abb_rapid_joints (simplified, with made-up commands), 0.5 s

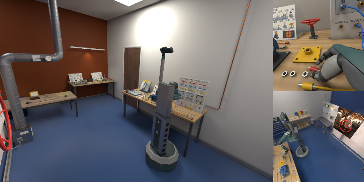R joints -49 91 96 -64 63, 379 423 808, -6 74 -67, 100 7 -2, 13, tips 15 27 125, 15 67 125, 7 43 74. Torso joints 855. Base. Camera -1212 -1176 1711, 46 84 -28, 88 -47 5
MoveAbsJ [-48.9,90.8,95.9,-63.5,62.5], v10, fine, tool0;
g_MoveTo 13.1;
Set_thumb [15.1,27.0,124.6];
Set_index [15.1,67.1,125.3];
Set_middle [6.5,43.1,74.4];
Set_torso [854.7];
Set_base [0.0,0.0,0.0];

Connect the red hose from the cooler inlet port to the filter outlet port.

MoveAbsJ [-48.9,93.7,92.0,-62.7,62.5], v40, fine, tool0;
g_MoveTo 13.0;
Set_thumb [15.0,27.1,124.6];
Set_index [14.9,67.6,125.2];
Set_middle [6.5,43.5,73.9];
